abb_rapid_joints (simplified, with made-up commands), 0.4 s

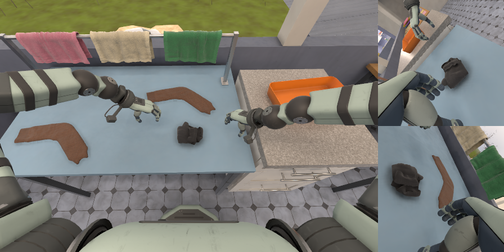R joints 134 39 19 124 10 12 -58, 460 -180 935, 0 0 -100, 82 57 0, 60, tips 13 3 105, 18 75 106, 3 75 106, -10 76 102. L joints 120 42 40 100 22 -29 -102, 493 165 949, 0 3 -100, -18 98 3, 55, tips 12 -5 104, 18 -73 105, 3 -73 105, -10 -74 102. Torso joints 758. Base. Head 0 57. Camera 124 0 1478, 54 0 -84, 0 -100 0
T_ROB_R: MoveAbsJ [134.1,39.0,19.2,124.3,9.9,11.9,-58.0], v10, fine, tool0;
T_ROB_R: g_MoveTo 59.9;
T_ROB_R: Set_thumb [12.5,2.8,104.6];
T_ROB_R: Set_index [17.5,75.3,105.5];
T_ROB_R: Set_middle [3.3,75.3,105.5];
T_ROB_R: Set_ring [-10.4,76.0,102.0];
T_ROB_L: MoveAbsJ [119.9,41.7,40.2,99.6,21.7,-29.1,-102.2], v10, fine, tool0;
T_ROB_L: g_MoveTo 55.4;
T_ROB_L: Set_thumb [12.3,-5.3,104.0];
T_ROB_L: Set_index [17.8,-73.3,105.0];
T_ROB_L: Set_middle [3.3,-73.3,104.8];
T_ROB_L: Set_ring [-10.3,-73.7,102.0];
Set_torso [758.5];
Set_base [0.0,0.0,0.0];
Set_head [0.0,57.3];

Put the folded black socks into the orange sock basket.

T_ROB_R: MoveAbsJ [134.1,39.0,19.2,124.2,9.9,11.9,-58.0], v10, fine, tool0;
T_ROB_R: g_MoveTo 60.0;
T_ROB_R: Set_thumb [12.5,2.6,104.5];
T_ROB_R: Set_index [17.5,75.2,105.4];
T_ROB_R: Set_middle [3.4,75.5,105.5];
T_ROB_R: Set_ring [-10.4,76.1,101.9];
T_ROB_L: MoveAbsJ [123.3,50.5,35.5,95.8,24.5,-35.5,-110.4], v200, fine, tool0;
T_ROB_L: g_MoveTo 55.7;
T_ROB_L: Set_thumb [12.3,-5.2,104.0];
T_ROB_L: Set_index [17.8,-73.5,105.0];
T_ROB_L: Set_middle [3.4,-73.5,104.8];
T_ROB_L: Set_ring [-10.2,-73.0,102.0];
Set_base [0.0,0.1,0.0];
